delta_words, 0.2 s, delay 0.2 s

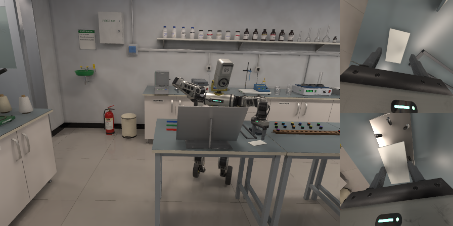R 250 508 1631, 0 100 0, -1 0 -100, 59. L 617 546 1315, 0 100 0, -36 0 93, 76. Base. Camera 605, 1 29 96, 100 -3 0

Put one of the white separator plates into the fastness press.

R right 38 down 1 near 9 tipaway 0 close 9 L right 0 B500500500
